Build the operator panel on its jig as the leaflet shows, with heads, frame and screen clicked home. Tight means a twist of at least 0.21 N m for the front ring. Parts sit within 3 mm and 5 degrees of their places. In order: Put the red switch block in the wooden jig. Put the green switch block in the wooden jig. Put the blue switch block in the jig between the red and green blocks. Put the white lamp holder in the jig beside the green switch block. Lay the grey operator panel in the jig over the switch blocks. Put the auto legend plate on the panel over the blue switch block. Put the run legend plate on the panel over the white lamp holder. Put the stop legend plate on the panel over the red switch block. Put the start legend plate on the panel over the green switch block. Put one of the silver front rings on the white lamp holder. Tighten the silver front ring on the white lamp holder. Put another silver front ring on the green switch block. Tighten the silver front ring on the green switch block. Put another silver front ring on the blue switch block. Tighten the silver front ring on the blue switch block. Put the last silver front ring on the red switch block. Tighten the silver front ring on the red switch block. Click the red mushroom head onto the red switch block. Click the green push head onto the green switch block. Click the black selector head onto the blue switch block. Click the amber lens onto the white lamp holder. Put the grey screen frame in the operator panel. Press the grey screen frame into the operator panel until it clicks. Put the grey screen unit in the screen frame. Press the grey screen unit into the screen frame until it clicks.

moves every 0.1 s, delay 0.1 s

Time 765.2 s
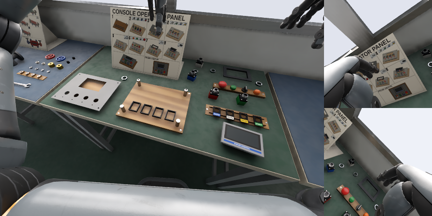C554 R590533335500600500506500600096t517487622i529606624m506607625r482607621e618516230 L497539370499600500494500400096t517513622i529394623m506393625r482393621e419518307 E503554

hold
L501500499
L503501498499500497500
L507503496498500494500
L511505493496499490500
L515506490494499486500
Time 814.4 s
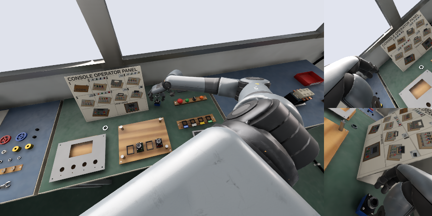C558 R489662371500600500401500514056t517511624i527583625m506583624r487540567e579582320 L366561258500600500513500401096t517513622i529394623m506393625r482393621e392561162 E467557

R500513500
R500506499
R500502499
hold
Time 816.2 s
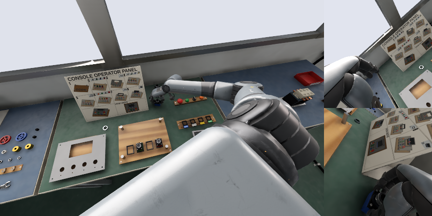C558 R489670371500600500401500513035t517521623i526572624m506572624r487540564e577586319 L366561258500600500513500401096t517513622i529394623m506393625r482393621e392561162 E467557

Rm500490497r500500497
Rr500500497
hold
Rr500501498
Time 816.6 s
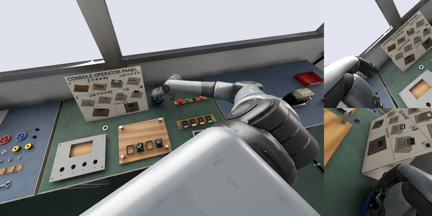C558 R489670371500600500401500513035t516521624i526572625m506572624r487540560e577586319 L366561258500600500513500401096t517513622i529394623m506393625r482393621e392561162 E467557

hold
hold
R500493500500501500500t502520495r500501498
R500485499500503500500
R499474495500508500500
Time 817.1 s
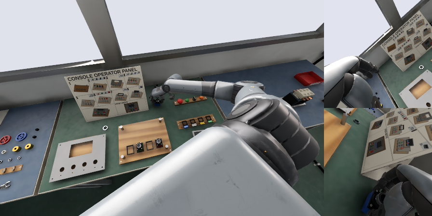C558 R489668371500600500401500514035t516521624i526572625m506572624r487542557e577585319 L366561258500600500513500401096t517513622i529394623m506393625r482393621e392561162 E467557

R498466487500514500500
R496465473500518500500
R494470459500520499500
R492479447500522500500
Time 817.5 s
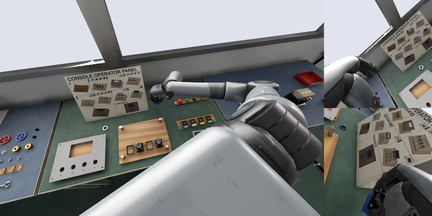C558 R488655363500600500406500535035t516521623i526572625m506572624r487542556e585582315 L366561258500600500513500401096t517513622i529394623m506393625r482393621e392561162 E467557

R491487440500524500500
R491495437501525500500
R491499437501525500500
R491501436500525499500
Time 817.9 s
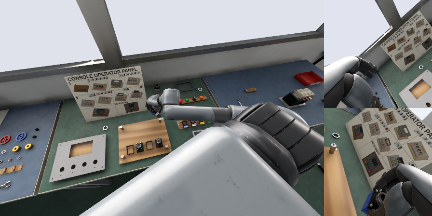C558 R484649338500600500425500566035t516521623i526572625m506572624r487542556e590593299 L366561258500600500513500401096t517513622i529394623m506393625r482393621e391561162 E467557

R491502436500524499500
R491506436501524499500
R491511438500524499500
R492517448500521500500
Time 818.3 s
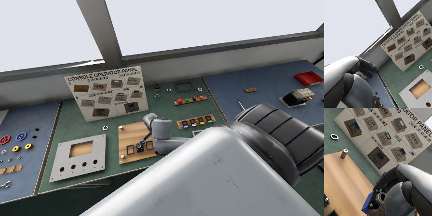C558 R481651311500600501455499589035t516521623i526572625m506572624r487542556e583609276 L366561258500600500513500401096t517513622i529394623m506393625r482393621e392561162 E467557

R494522460500517500500e482511469
R497523477500512499500
R499520491499507499500t503520495r500501500
R500512497
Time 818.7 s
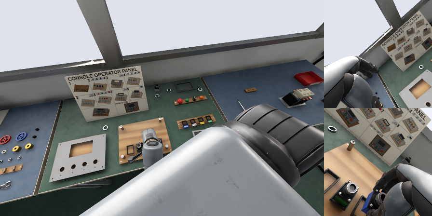C558 R479659297500600501477499597035t516521623i526572625m506572624r487542556e575614262 L366561258500600500513500401096t517513622i529394623m506393625r482393621e392561163 E467557

hold
R500500500500500500500
hold
hold
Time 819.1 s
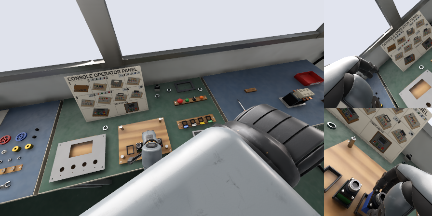C558 R479661297500600500478500598035t517521623i526572625m506572624r486543556e574615261 L366561258500600500513500401096t517513622i529394623m506393625r482393621e391561162 E467557

R500502500500499501500
R500504500500499503500
R500505500500499502500
R500506500
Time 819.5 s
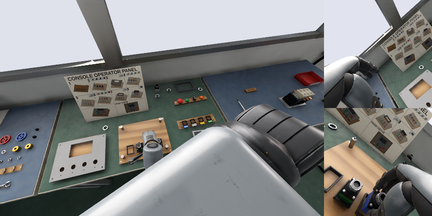C558 R479662297498600500477499597035t517521623i526572625m506572624r486543556e575614261 L366561258500600500513500401096t517513622i529394623m506393625r482393621e392561162 E467557

R500506500
R500505500
R500505500
R500505500
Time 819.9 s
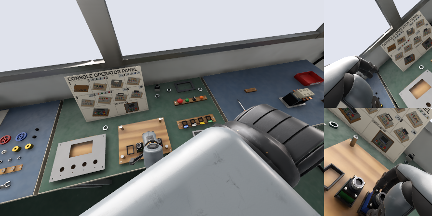C558 R478665297498600500477499597035t517521623i526572625m506572624r486543556e575614261 L366561258500600500513500401096t517513622i529394623m506393625r482393621e392561162 E467557

R500504500
R500503500t502515497i499492498m500492498
Rt500505499i500497499m500497499
Rt500499500i500501500m500501500
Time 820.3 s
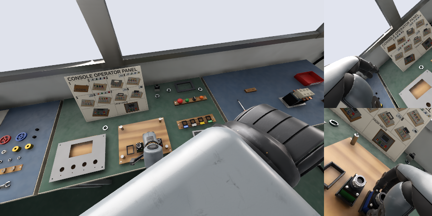C558 R478666297498600500477499597035t517520623i526572625m506572624r486543556e575614261 L366561258500600500513500401096t517513622i529394623m506393625r482393621e391561162 E467557

Rt500499500i500501500
Rt500499500i500502500m500502500
Rt500498500i500502500m500502500
Rt500495500i501506500m500506500r500499502
Rt500495500r500499505
R500499500m500504500r500498506
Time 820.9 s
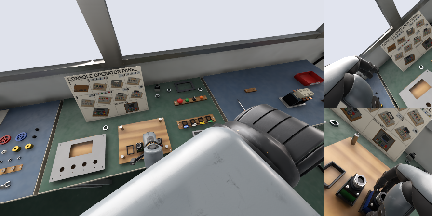C558 R478667297498600500477499597046t517516624i526578625m506577624r487542558e575614261 L366561258500600500513500401096t517513622i529394623m506393625r482393621e392561162 E467557

Rr500498506
Rr500499505
hold
Rr500500502
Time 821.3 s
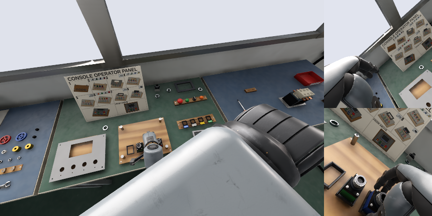C558 R478666296498600500477499597050t516513623i527580625m506580624r487540565e575614261 L366561258500600500513500401096t517513622i529394623m506393625r482393621e392561162 E467557

hold
hold
R500493500
R500486500
R502479503500498500500
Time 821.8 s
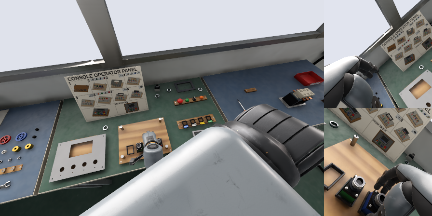C558 R478664296498600500477499597050t516513623i527580625m506580624r487540566e575614261 L366561258500600500513500401096t517513622i529394623m506393625r482393621e392561162 E467557

R505475508500495500500t500498500i500503500m500503500e509495509
R513480518500492500500t500497500e518490517
R519486530500489500500e526484523
R525492542500486500500e533476530
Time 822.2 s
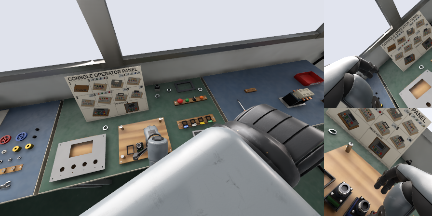C558 R483656302498600500468499595055t516511623i527582625m506582624r487540566e580612265 L366561258500600500513500401096t517513622i529394623m506393625r482393621e392561163 E467557

R527496549500483500500e535468536
R523497555500482500500e529465541
R515496558500482500500e519466544
R508496560500482500500e510468547
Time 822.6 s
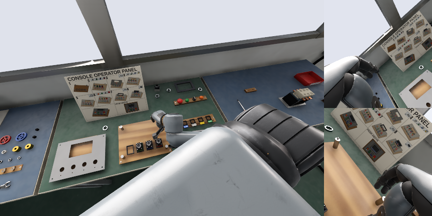C558 R492654324498600500445499583056t516511623i527582625m506583624r487540566e593599280 L366561258500600500513500401096t517513622i529394623m506393625r482393621e391561162 E467557

R503497561500483500500e503469548
R500497562500483500500
R498497562500482500500
R496497561500482500500
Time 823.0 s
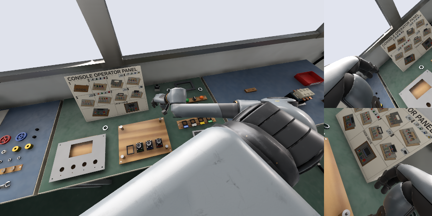C558 R493653350499600500424500565056t516510623i527583625m506583624r487540566e595585300 L366561258500600500513500401096t517513622i529394623m506393625r482393621e392561162 E467557

R496497561500483500500
R496497561500483500500
R496497561500482500500
R495499560500482500500
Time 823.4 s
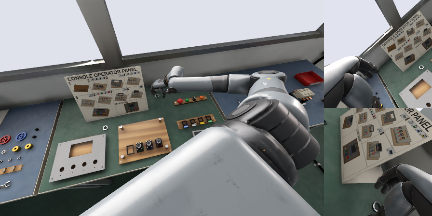C558 R492652373500600500411500545056t516510623i527583625m506583624r487540566e586574319 L366561258500600500513500401096t517513622i529394623m506393625r482393621e391561162 E467557

R495501556500483500500
R495504549500484501500
R496507540500487501500
R498511526500490500500
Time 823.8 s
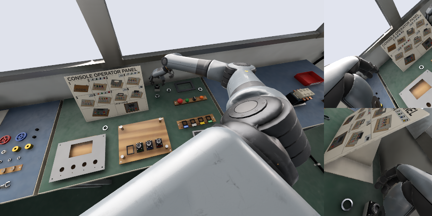C558 R489653400499600499402499518056t516510623i527583625m506583624r487540566e567575331 L366561258500600500513500401096t517513622i529394623m506393625r482393621e392561162 E467557

R500512515501493499500
R501508506501497499500
R501503502
hold
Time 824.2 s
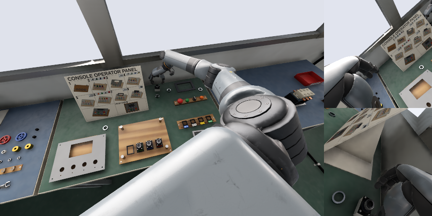C558 R489657406499600499400500510056t516510623i527583625m506583624r487540566e553578334 L366561258500600500513500401096t517513622i529394623m506393625r482393621e392561162 E467557

hold
R499509501500496500500
R498518501500492500500
R497522500500492500500
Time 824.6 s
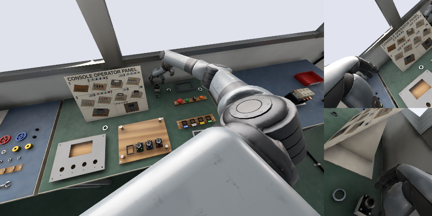C558 R488659407499600500400499506056t516510623i527583625m506583624r487540566e549579334 L366561258500600500513500401096t517513622i529394623m506393625r482393621e391561163 E467557

R498520501501495499500
R499515498500497499500e457496498
Re473496498
hold
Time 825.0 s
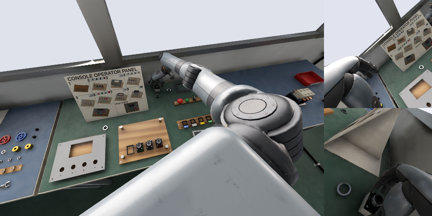C558 R488666407500600500400500499056t516510623i527583625m506583624r487540566e532579334 L366561258500600500513500401096t517513622i529394623m506393625r482393621e392561162 E467557

R502500500
hold
hold
R500499501
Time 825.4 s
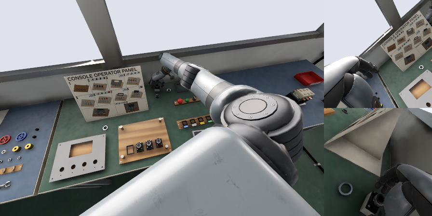C558 R488667406500600500400500499056t516510623i527583625m506583624r487540566e530579334 L366561258500600500513500401096t517513622i529394623m506393625r482393621e391561162 E467557

Re516506500 L500503500
Re528512500 L500507500e500507500
R501500499e528514500 L501511500e500511500
Re524514501 L501513500e500514500
